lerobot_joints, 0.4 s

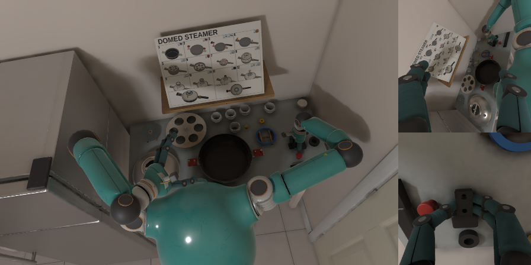R joints 97 104 -110 106 -80 59 -163, 376 -498 867, 1 0 -100, 100 0 1, 24, tips 0 -21 145, 12 20 146, -12 20 146. L joints 161 49 -24 117 -68 110 -48, 103 10 1434, 70 -55 -45, -67 -29 -68, 126, tips 0 75 145, 12 -74 147, -12 -74 147. Torso joints 460. Base. Camera -279 -93 2178, 53 5 -85, -11 -99 -12
{"right_j1.pos": 97.3, "right_j2.pos": 104.0, "right_j3.pos": -109.7, "right_j4.pos": 105.6, "right_j5.pos": -80.3, "right_j6.pos": 58.9, "right_j7.pos": -163.5, "right_grip.pos": 19, "right_thumb_x.pos": 0.0, "right_thumb_y.pos": -21.2, "right_thumb_z.pos": 145.2, "right_index_x.pos": 11.5, "right_index_y.pos": 20.0, "right_index_z.pos": 146.4, "right_middle_x.pos": -11.5, "right_middle_y.pos": 19.9, "right_middle_z.pos": 146.4, "left_j1.pos": 160.5, "left_j2.pos": 48.5, "left_j3.pos": -23.7, "left_j4.pos": 116.8, "left_j5.pos": -67.7, "left_j6.pos": 109.7, "left_j7.pos": -47.9, "left_grip.pos": 100, "left_thumb_x.pos": 0.0, "left_thumb_y.pos": 75.1, "left_thumb_z.pos": 145.4, "left_index_x.pos": 11.5, "left_index_y.pos": -74.1, "left_index_z.pos": 146.5, "left_middle_x.pos": -11.5, "left_middle_y.pos": -74.1, "left_middle_z.pos": 146.5, "t1.pos": 459.6, "forward.pos": 0.0, "left.pos": 0.0, "turn_left.pos": 0.0}

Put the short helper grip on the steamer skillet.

{"right_j1.pos": 100.7, "right_j2.pos": 107.3, "right_j3.pos": -105.5, "right_j4.pos": 106.9, "right_j5.pos": -78.9, "right_j6.pos": 66.7, "right_j7.pos": -158.4, "right_grip.pos": 7, "right_thumb_x.pos": 0.0, "right_thumb_y.pos": 2.2, "right_thumb_z.pos": 135.0, "right_index_x.pos": 11.5, "right_index_y.pos": 2.3, "right_index_z.pos": 139.6, "right_middle_x.pos": -11.5, "right_middle_y.pos": 2.2, "right_middle_z.pos": 139.5, "left_j1.pos": 160.5, "left_j2.pos": 48.5, "left_j3.pos": -23.7, "left_j4.pos": 116.9, "left_j5.pos": -67.7, "left_j6.pos": 109.7, "left_j7.pos": -47.9, "left_grip.pos": 100, "left_thumb_x.pos": 0.0, "left_thumb_y.pos": 75.1, "left_thumb_z.pos": 145.4, "left_index_x.pos": 11.5, "left_index_y.pos": -74.1, "left_index_z.pos": 146.5, "left_middle_x.pos": -11.5, "left_middle_y.pos": -74.1, "left_middle_z.pos": 146.5, "t1.pos": 459.6, "forward.pos": 0.0, "left.pos": 0.1, "turn_left.pos": 0.0}
